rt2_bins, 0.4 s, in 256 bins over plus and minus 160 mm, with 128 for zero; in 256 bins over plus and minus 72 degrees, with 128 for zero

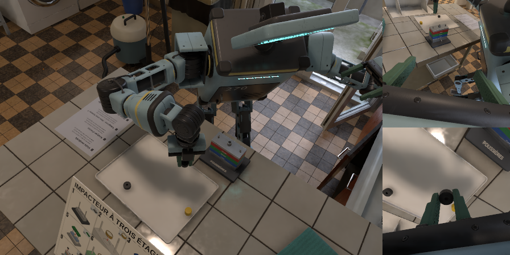R 459 -325 135, 1 0 -100, 4 100 0, 25. L 316 283 286, 5 -89 -45, -100 -4 -3, 110. Base. Camera 949 -439 950, -60 15 -78, 16 98 6

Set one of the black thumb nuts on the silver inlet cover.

0 85 186 152 128 128 167 216 128 128 128 128 128 128 0 128 128 128
